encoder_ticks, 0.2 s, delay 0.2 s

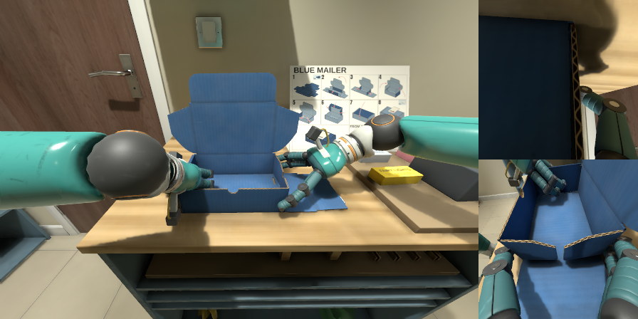R joints 49 44 -48 72 119 -60 9, 495 -92 32, -2 85 -53, 100 0 -4, 126, tips 0 -74 145, 12 80 142, -12 77 145. L joints 53 42 -70 110 7 -77 -5, 513 118 22, 73 1 -68, -1 100 1, 8, tips 0 14 129, 12 -12 130, -12 -10 131. Torso joints 480. Base. Head 0 31. Camera 198 0 276, 85 0 -52, 0 -100 0
2600,2546,1507,2867,3404,1369,2146,126,0,-74,145,12,80,142,-12,77,145,2651,2522,1255,3300,2132,1168,1995,8,0,14,129,12,-12,130,-12,-10,131,480,0,0,2048,2047,2406

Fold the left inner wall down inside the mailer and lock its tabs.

2600,2544,1507,2863,3405,1366,2146,121,0,-71,147,12,78,143,-12,71,147,2645,2522,1251,3297,2118,1173,2001,5,0,13,128,12,-12,130,-12,-7,130,479,0,0,2048,2048,2405
